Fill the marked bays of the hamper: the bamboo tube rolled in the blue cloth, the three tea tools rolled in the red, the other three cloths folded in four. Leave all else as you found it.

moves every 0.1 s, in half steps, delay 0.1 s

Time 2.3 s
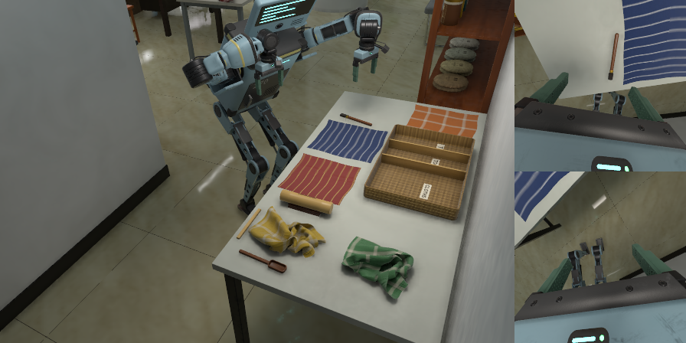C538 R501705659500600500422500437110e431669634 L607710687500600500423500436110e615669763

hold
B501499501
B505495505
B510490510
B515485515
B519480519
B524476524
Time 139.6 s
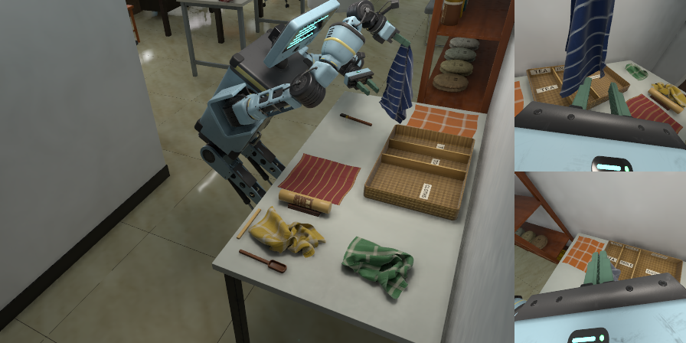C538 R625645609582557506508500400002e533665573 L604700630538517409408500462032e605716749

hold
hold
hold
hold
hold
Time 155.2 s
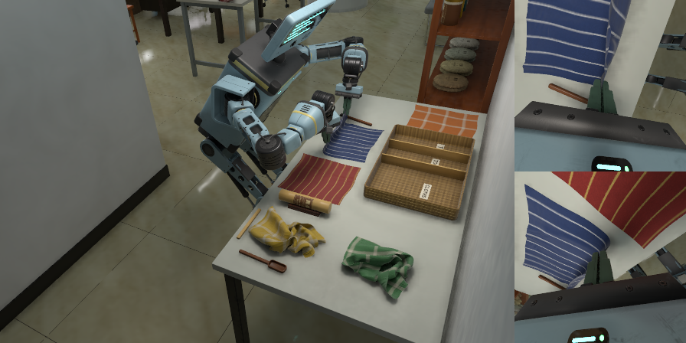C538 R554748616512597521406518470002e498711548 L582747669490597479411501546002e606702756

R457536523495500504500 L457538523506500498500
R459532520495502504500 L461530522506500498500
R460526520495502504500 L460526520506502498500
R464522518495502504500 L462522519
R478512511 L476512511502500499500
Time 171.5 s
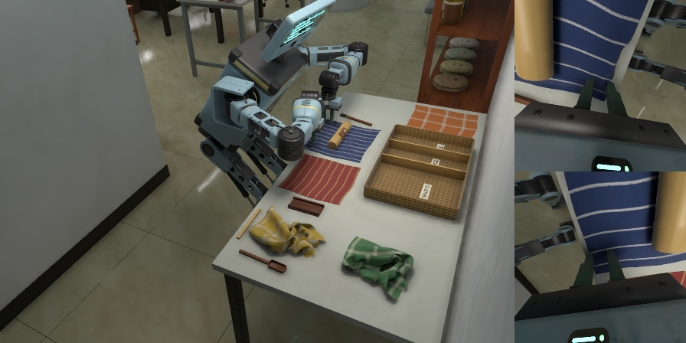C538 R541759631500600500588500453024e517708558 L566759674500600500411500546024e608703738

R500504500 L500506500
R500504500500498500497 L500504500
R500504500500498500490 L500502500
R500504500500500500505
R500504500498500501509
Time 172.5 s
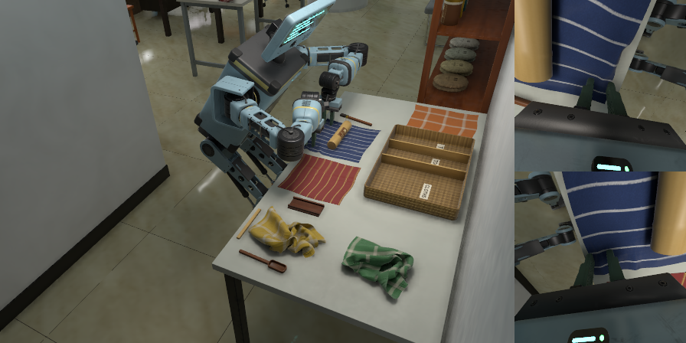C538 R541760631500600500589500454024e517708558 L566759674500600500411500546024e608703738

R502504499500500500493 L502502499500500500493
R502504499500500500490 L504502499500500500490
R503504497498500501493 L506502498500500500490
R505504496498500501493 L506502498500500500493
L506502498
R506504498500500500495 L506502498500500500495
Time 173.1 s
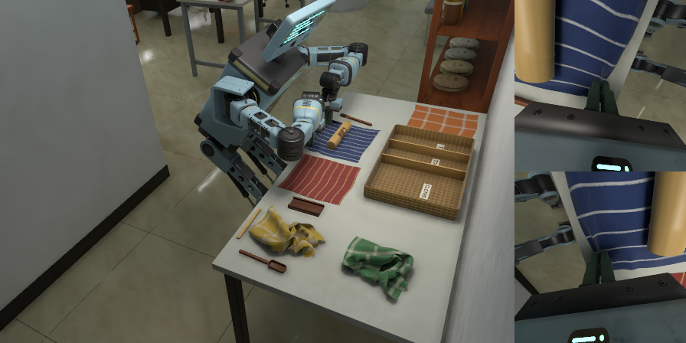C538 R542760631500600500589500454004e517708558 L567759673500600500411500546004e608703739

R506504498 L506502498
R505504496 L505502496
hold
hold
hold
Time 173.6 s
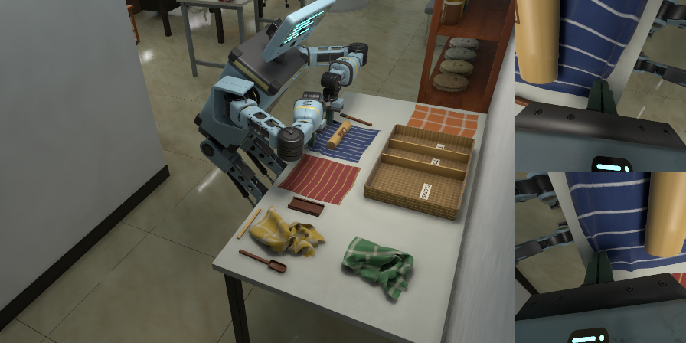C538 R542760631500600500589500454002e517708558 L568759673500600500411500546002e608703739

hold
hold
R507490497 L506488498
R512476493 L511474496
R514462492 L512464493
R512458493 L512460493
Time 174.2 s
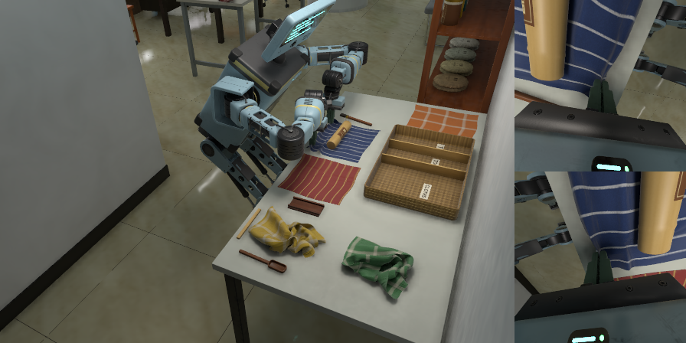C538 R544755629500600500589500454002e517706558 L569755672500600500411500546002e608701739

R516456492 L516458492
R522458491e503470501 L520462490
R525462488e500472500 L523466487e499474498
R530466484e497476497 L527470485
R534474483e500486500 L532474483
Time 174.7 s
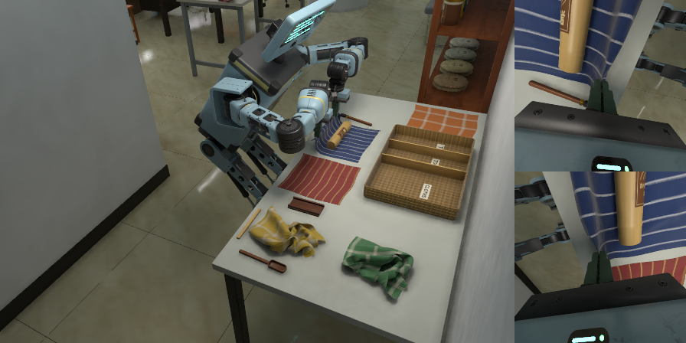C538 R550745626500600500589500454002e517699558 L575745669500600500411500546002e608694739

R538480481e499490498 L534482483
R538488481 L536490482
R540494480 L536496482499500498500
R540506480 L534504483
R536512482 L533510485
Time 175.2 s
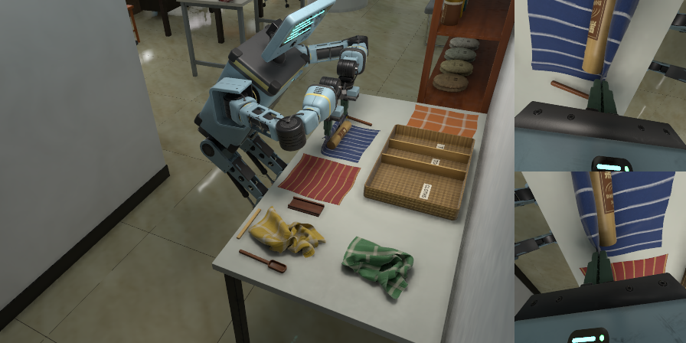C538 R561742621500600500589500454002e518698558 L584743664500600500411500547002e608694737

R530520484 L527516487
R525522486 L524520489
R519518488 L521514488
R516512492502500499500 L521508488
R513508495 L516504492
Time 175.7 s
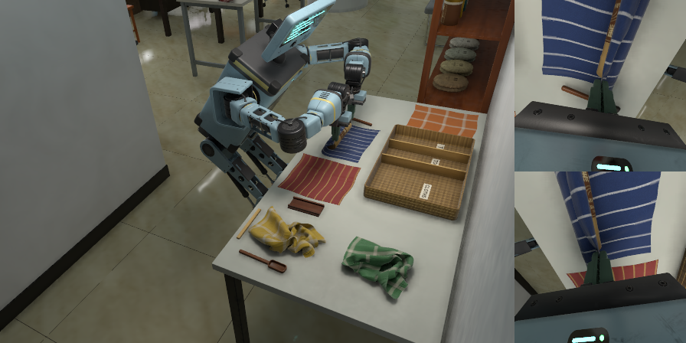C538 R567747618500600500589500454002e519701559 L591746661500600500411500546002e608696736

R509506496 L511504496
R504502499
hold
hold
hold
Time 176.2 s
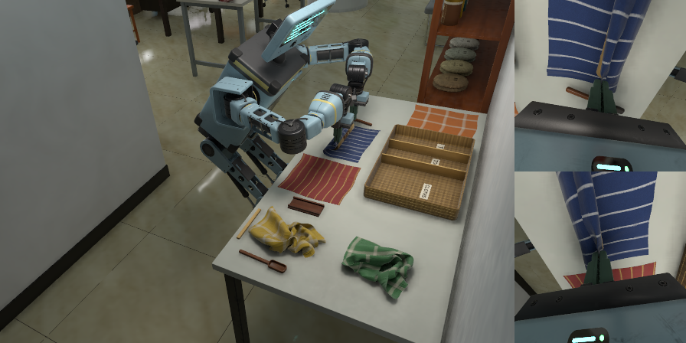C538 R568747617500600500589500454002e519701559 L592747660500600500411500546002e608697736

hold
hold
hold
hold
hold
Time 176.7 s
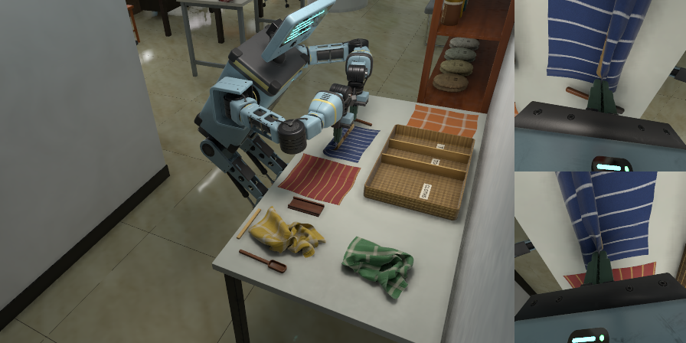C538 R568747617500600500589500454002e519701559 L592747660500600500411500546002e608697736

R505500496 L505502496
R510500494500500500513 L510500494500500500513
R511500496 L509500495
R507498497500500500528 L507498497500500500523
R506496498 L506496498
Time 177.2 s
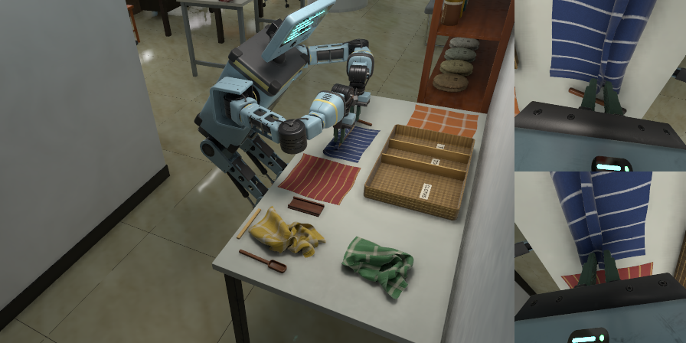C538 R570747616500600500589500454028e519701559 L594747659500600500411500547029e608697735

R504496499500500500523 L503494497500500500522
R501494508 L493492494
R498490516500500500528 L486490492500500500528
R495488521 L480490493
R495488519 L480490493
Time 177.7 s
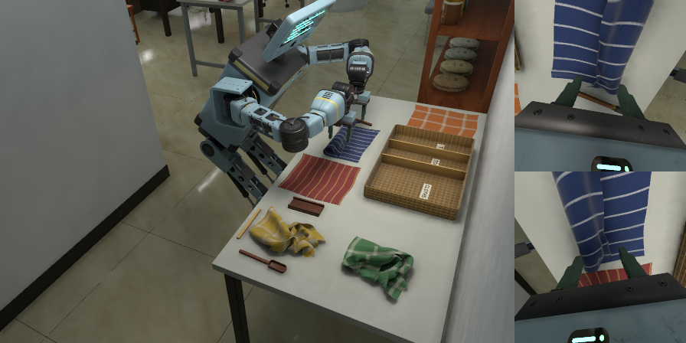C538 R570745619500600500589500454071e521700560 L592745658500600500411500546072e608696733

R496494512 L487492494
R498498505
hold
hold
R498504505493500488500 L493506498494500490500
R495510508486500475500 L489510498487500477500e499488509
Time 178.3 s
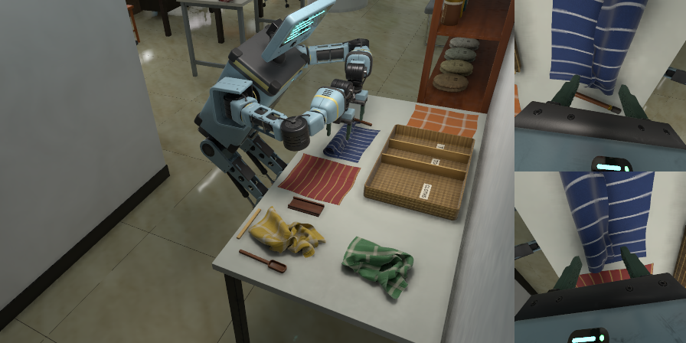C538 R570744620501600500589499454071e521699561 L590744657501600499411501546072e608695732

R494512511484500470500 L485510499484500470500e498486505
R494510511485500472500 L487510499486500469500
R494512511485500472500 L486512497487500471500
R493514509485500472500 L486512497485500472500
R493512509485500472500 L485510499485500472500
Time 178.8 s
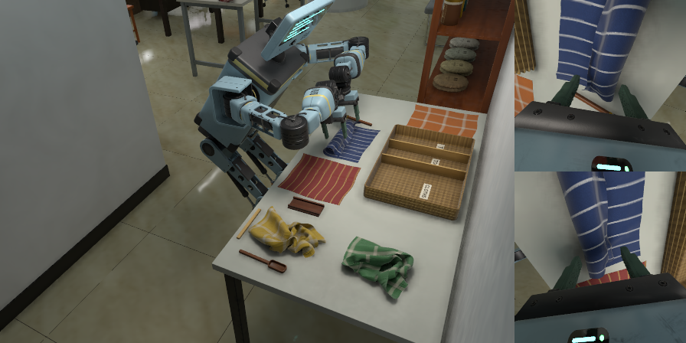C538 R568747623527595486584469456071e522698561 L586747656527595486416531544072e608694732

R495512508485500472496 L487510499485500472496
R501516504485500473500 L495516498485500473500
R506522500486500475500e514506508 L505522496488500475500
R511524496492500484500 L510524494492500484500e499510487
R510520494495500493500 L510520494497500493500
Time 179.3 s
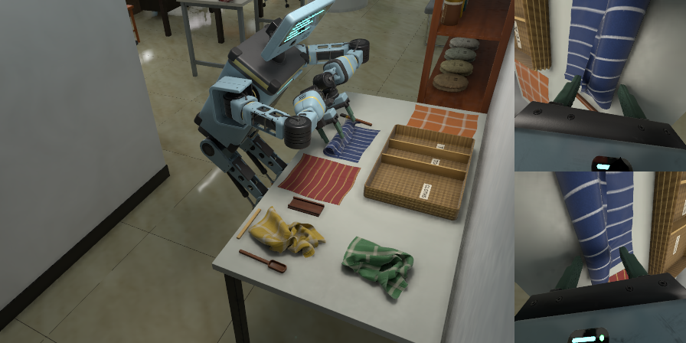C538 R568752625549583474574445462067e525700564 L585751656549583474426556539068e608697728

R509510495499500496500 L507508495
R501506497 L502506499500500500500
hold
hold
R500506500500500500496 L498504501500500500496
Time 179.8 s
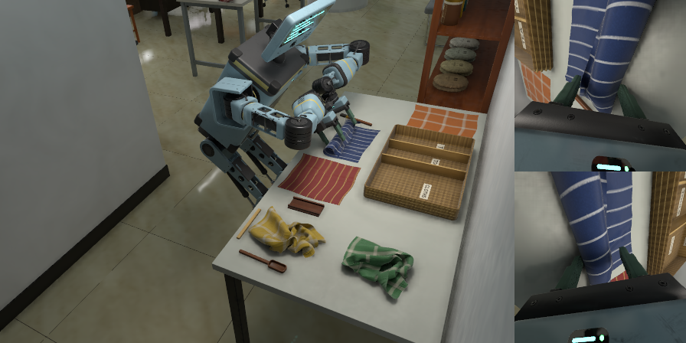C538 R569754624551582474572442462067e524701564 L586753655551582473428558538068e608697728

R498510501 L496508501
R498510501500500500496 L496508501500500500496
R498510501 L498506501500500500496
R500508500498500501496 L500506500500500500496
L500504500500500500496
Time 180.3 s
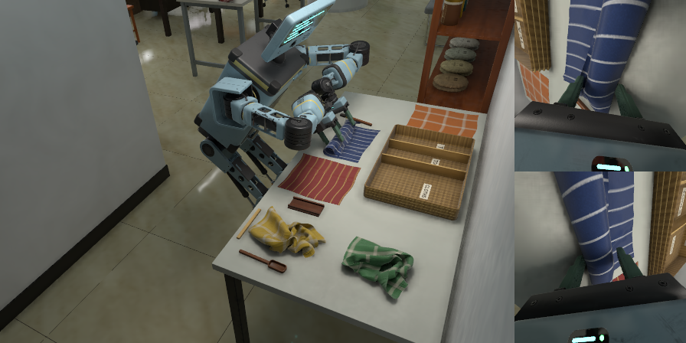C538 R568754625551582474573443462054e525702564 L585754655551582473428558538057e608698727

R502506499500500500496 L502502499500500500496
L502502499500500500496
R502504499500500500496 L502500499500500500496
L502500499500500500496
R502502499500500500496 L502500499500500500496
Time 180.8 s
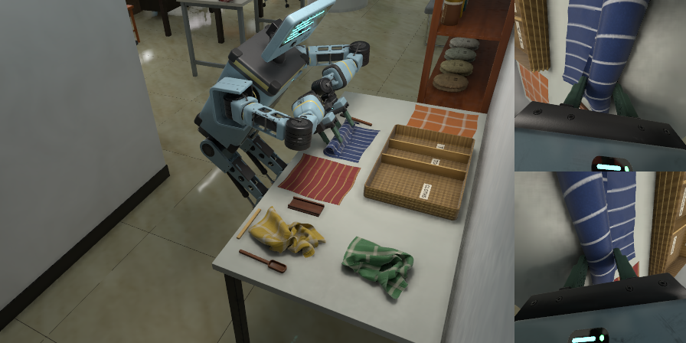C538 R568755625551582473573443462047e525702564 L585755655551582473428557538047e608698727

L500500500500500500496
R500502500500500500496
L500498500500500500496
hold
L502500499
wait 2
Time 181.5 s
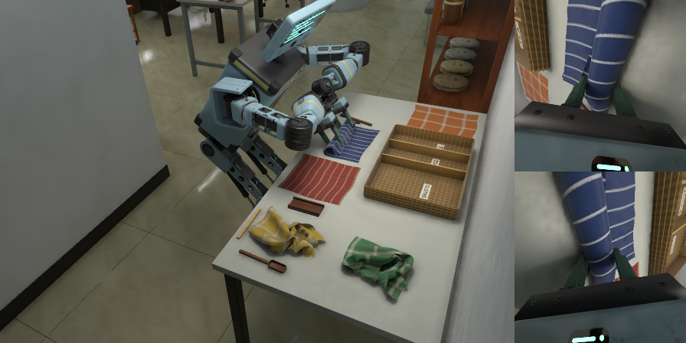C538 R568755624551582473572442462046e525702564 L585755655551582473428557538047e608698727

hold
R499500498506500515500 L502496499507500512500
R502496499513500527500 L504492499512500525500
R504492499517500532500 L506490498516498530500
R502490499516498530500 L504492499516498530500
R502490499516498530500 L504492499514500531500
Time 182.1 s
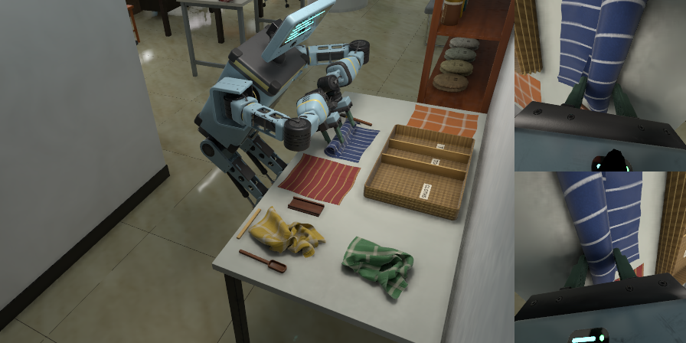C538 R569754624536591481581460457046e523701562 L586753655536592482419540543046e608696730

R502494499516498530500 L504494499514500531500
R503496501516500530500 L504496499514498531500
R502498499516500530500 L503498497516498530500e500498496
R502498499518500530500 L503500497516500530500
R502500499518498530500e507504508 L503500497513500529500
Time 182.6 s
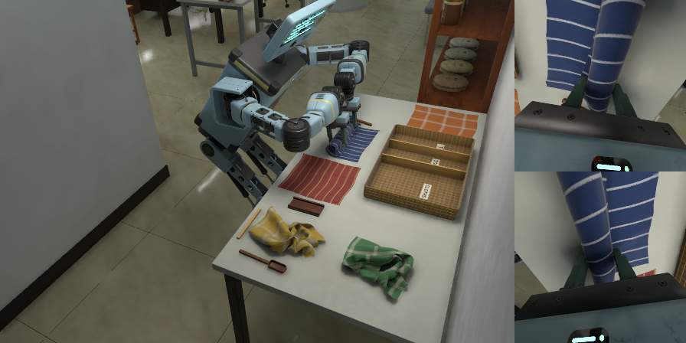C538 R570753624508600495588491454046e523702562 L587752655508600496412509547046e608697729

R503500501516498530500 L504500499513498529506
R503500501516500530500 L504502499516498530500
R503502501516500530500 L503504497516500530500
R504502499515498528500 L503502497515500528500
R504500500515498528500 L503502497515498528500
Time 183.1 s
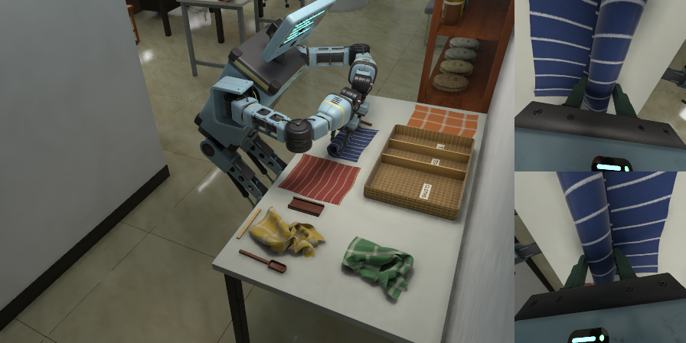C538 R571753623480597510586522454046e526705565 L588753654480597510414478546046e608701725

R503500501516500530500 L501502497516498530500
R503500501518500530500e519514521 L502502499516500530500
R501502502518500530500e515502518 L500504500516500530500
R498502501516500530500e519494521 L497504499515498528500
R498500501515498527500e519492522 L497502499513498527500e494506472
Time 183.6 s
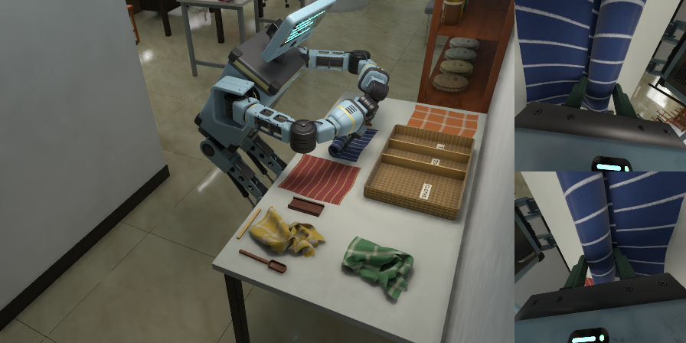C538 R571754623454585524576552460046e531707571 L588753654454585524425448540046e606707717

R501498502508498516500 L498502501508500516500
L500500500504500505500
hold
R500500500502500499500
hold
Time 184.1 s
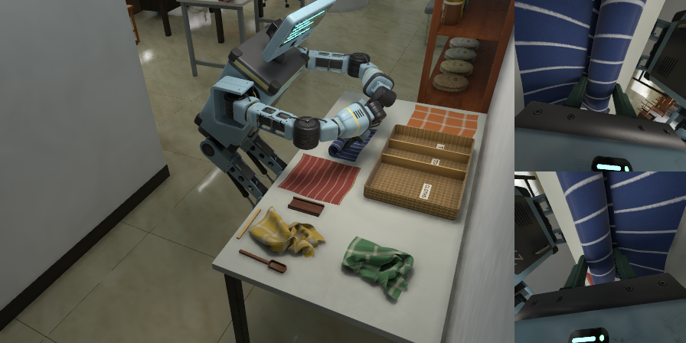C538 R571754623445579528570562464046e532707573 L588753654445579529430438537046e606706715

hold
L498496501500500500520e501490497
L498490501499500498524e501480504
L500488500492500486500
R500500500500500500506 L504490499486500475509
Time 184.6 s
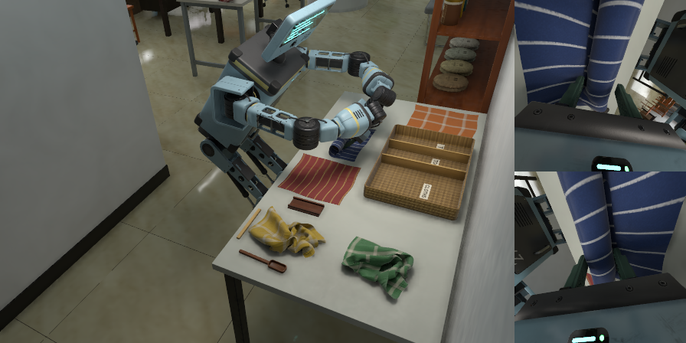C538 R571754623445579529570562464046e532707572 L588752654447580528429440537070e606703716

L504492499484500470500
L504494499483500468500
L502494499483500468500
L501494497483500468504e503472525
L502494499484500470500
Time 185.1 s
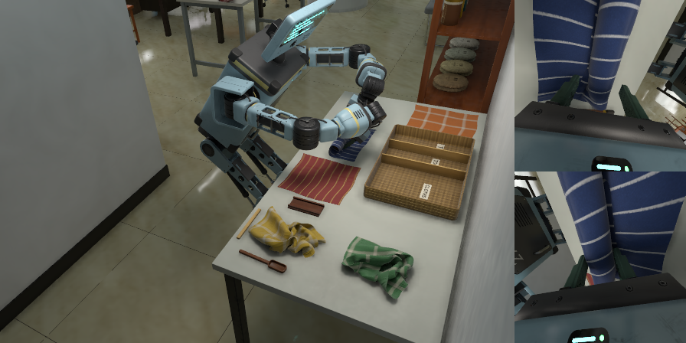C538 R571754623445579529570562464046e532707572 L588750654472595515416469544077e607696724

L500496500484500470500
L500498500483500468500
L498498501483500468500
L498500501484500470500e499476520
L500500500484500470500
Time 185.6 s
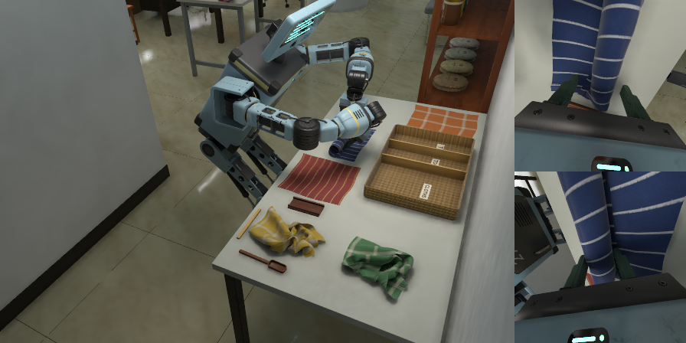C538 R571754623445579529570562464046e532707573 L588749654501600499412501547077e608691729

L500502500484500470500
L501506502484498470496
L502504499483500468500
L502504499485500467500
L502504499485500467496
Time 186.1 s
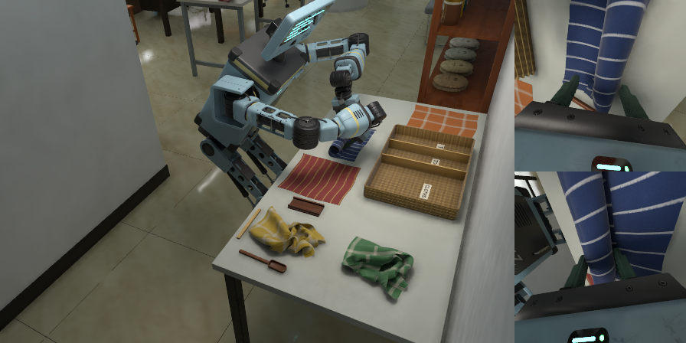C538 R571754623445579529570562464046e532707573 L589750654530594484417534544073e607689730

L501504497484500470500
L504506499484500470497e501498485
L504506499485500472500
R498498501 L503502497490500480500
hold
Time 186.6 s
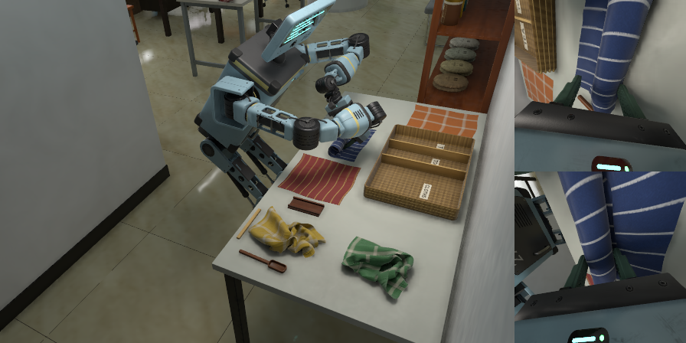C538 R571754623446579529570562463046e532707572 L589751653554580472430560537067e607689727

hold
hold
hold
L498506501500500500495
L497510503
L497510503500500500495
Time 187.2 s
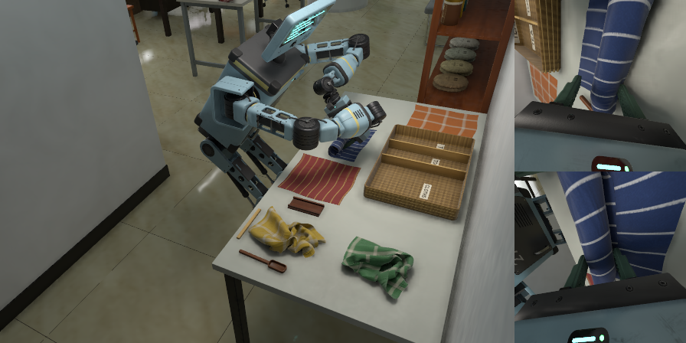C538 R571754623446579529570562463046e532707572 L589752653555579472430562537062e607690726

L498506501500500500495
hold
L500502500500500500495
hold
L500500500500500500495
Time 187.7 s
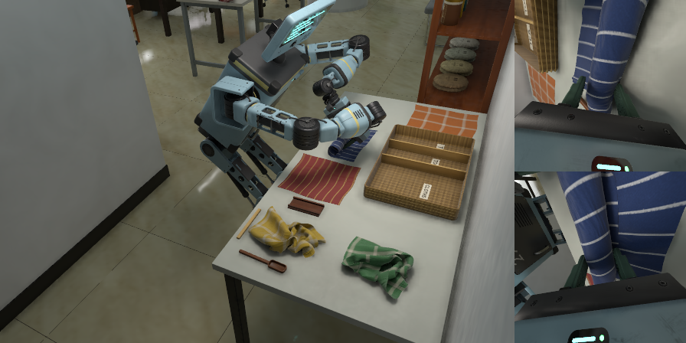C538 R571754623446579529570562464046e532707572 L589753654555579472430562537052e607690726

hold
L500500500500500500495
hold
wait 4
R498494501500500500520e499488498
R498488501e502480499
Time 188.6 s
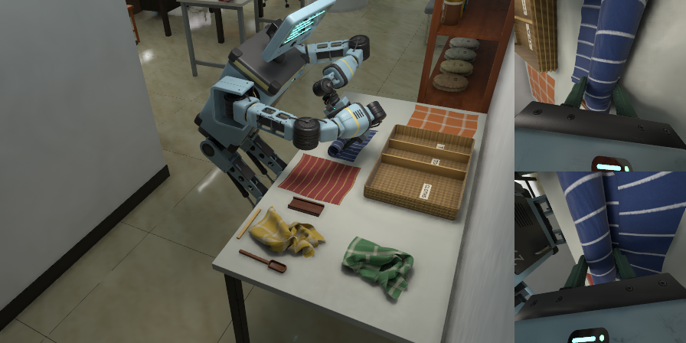C538 R571754623446579529570562463047e532706572 L589753654555579472430562537048e607691726

R498490501
hold
hold
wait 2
R502496499493500488504 L502500499507500512500
R506494498485500473507 L502500499512500525500
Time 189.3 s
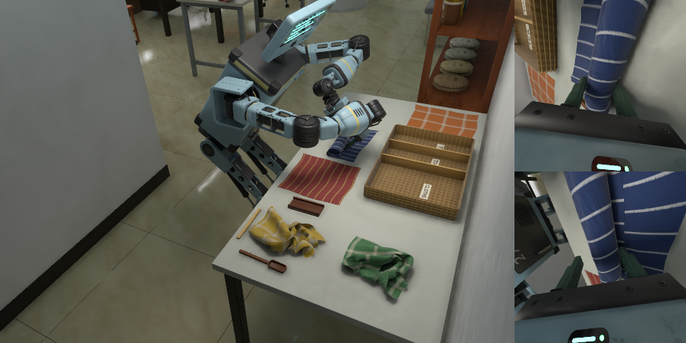C538 R571753623446579528570561463067e532704571 L589754654554579472430561537048e607690727

R507492497483500468500 L502498499515500533500
R505494496483500468500 L502500499517500532500
R505494496484500470500 L502500499517500532500
R503496497484500470504 L502500499517500532500
R504496499483500468500e483472485 L502500499516500530500e500500500
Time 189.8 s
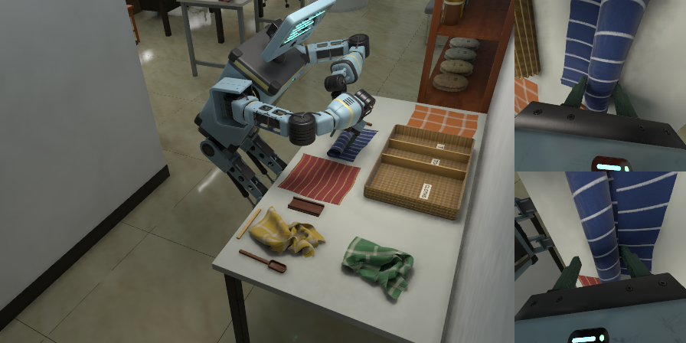C538 R572751622472595515584532456077e527697566 L589754653528595485416532544047e608691730

R502496499483500468500 L502500499516500530500
R501498497484500470500 L502498499514500531500
R501500497484500470500 L502498499515500533500
R502500499484500470500 L502500499517500532500
R502500499483500468500 L499500498516500530500
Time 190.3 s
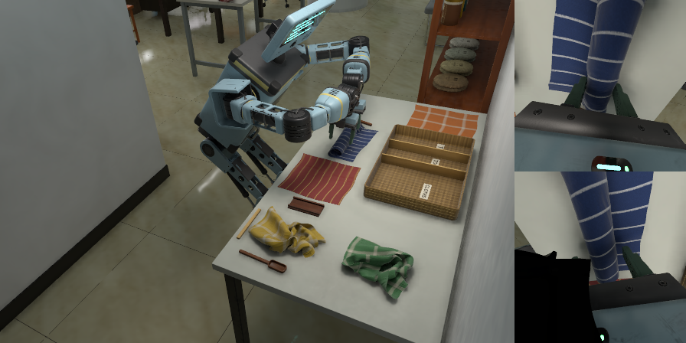C538 R573750622501600500589499454077e523692563 L590753653499600500411499546047e608693728

R501504497481500469500e492480497 L499500498516500530500
R501506497482500470496 L502500499517500532500
R503504497484500470500 L502498499516500530500
R503506497484500470495 L502500499516500530500
R505506496483500468497 L502498499516500530500
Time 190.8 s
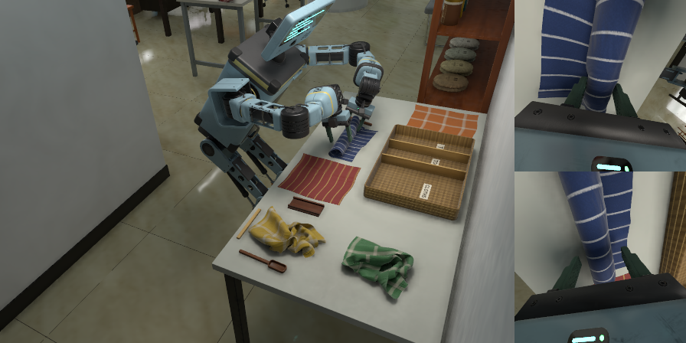C538 R573751622529594485584467456071e522689562 L590753653471594515416467544047e607698721

R506506498481500469494 L503500501517500532500
R506506498482500470500 L502500499517500532500
R507504497485500472500 L500500500514500531500
R505504496490500480500 L500500500509500518500
hold
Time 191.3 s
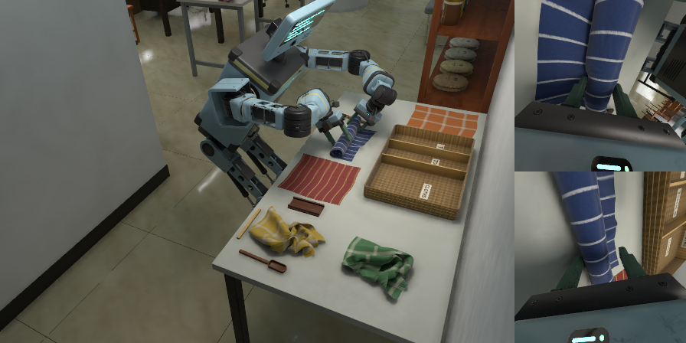C538 R575752621553580472571440463065e524690565 L591753653446580528429439537047e605704713

L499498498500502500500
Le501492497
Re501494502
hold
hold
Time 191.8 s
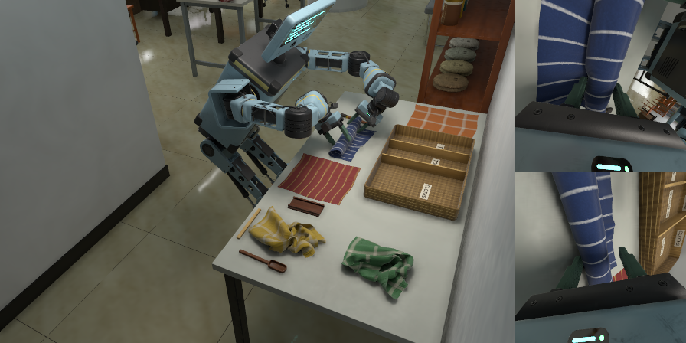C538 R575752621555579471570438464066e524689565 L590753652446579529430439537047e605703712

hold
hold
R496504501500500500495
R494510502
R496510501500500500495
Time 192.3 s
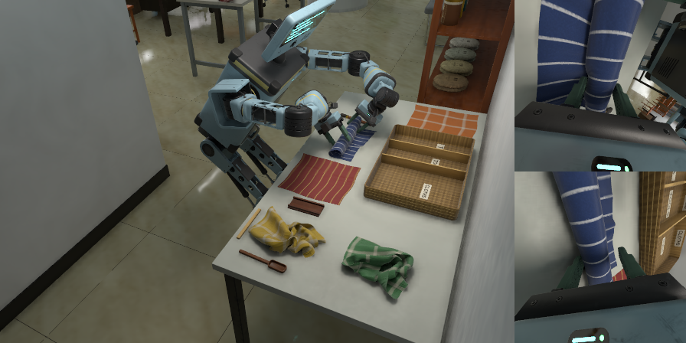C538 R574753621555579471570438463061e525690565 L590753653446579529430439537047e605703712

R498506501500500500495
R498504501500500500495
R498502501500500500495
R500500500500500500495
R501500502500500500495
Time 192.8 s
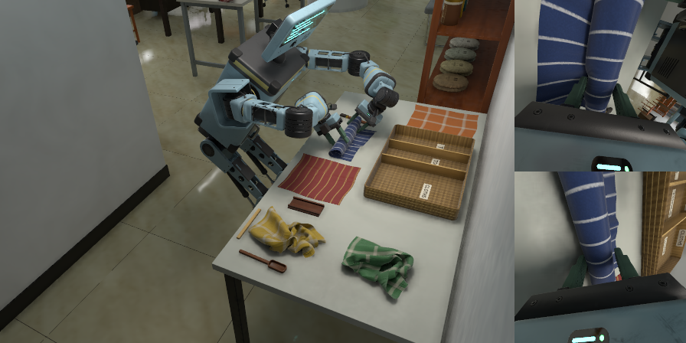C538 R574754621555579471570438464049e525691565 L590753653446579529430439537047e605703712

R501500502500500500495
R500500500
R500500500500498500495
hold
hold
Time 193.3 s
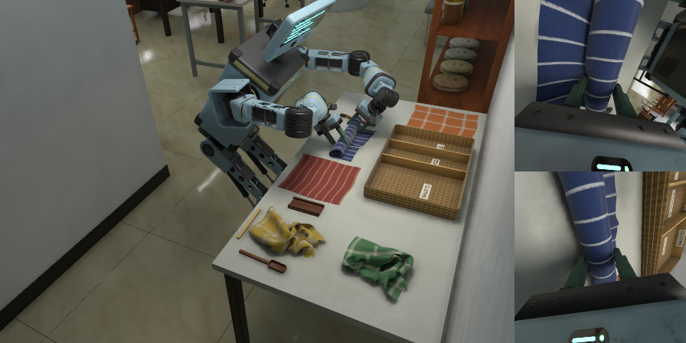C538 R574754621555579471570438464046e525691565 L590753653446579529430439537047e605703712

L498494501500500500519
L499490503
L499490503
L500496500
hold
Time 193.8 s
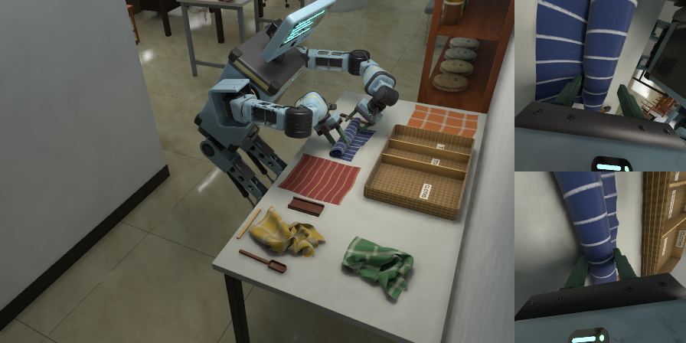C538 R574754621555579471570438464046e525691565 L590752653446579529430439537066e605702713

hold
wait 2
R500500500508500514500 L502498499493500488503
R502500499515502527500 L506494498486500475507
R502498499517502532500 L507490497483500468500
R502498499517500532500 L506494498483500468500
